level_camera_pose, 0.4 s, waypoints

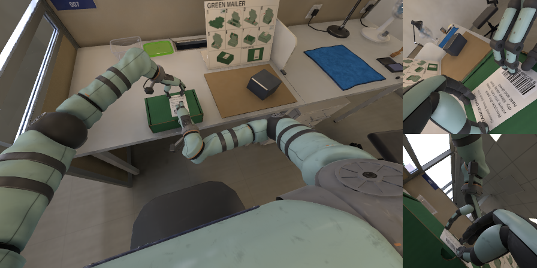R -67 464 340, -23 64 73, -18 -77 61, 14, tips 13 27 104, 18 54 105, 3 54 105. L -95 469 434, 0 100 3, -93 1 -37, 42, tips 13 -12 104, 18 -66 105, 4 -66 105. Base. Head -16 53. Camera 551, 4 89 45, 100 -5 0
R483616335477564573482423561014t500500500i500500500m500500500 L476617358500600503407501463042t500500500i500500500m500500500 B500500500 E500500

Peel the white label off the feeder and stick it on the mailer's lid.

R484614336476564573480423561033t500484500i500508500m500508500 L475615359500600504407501463055t493509500i499490500m500491501
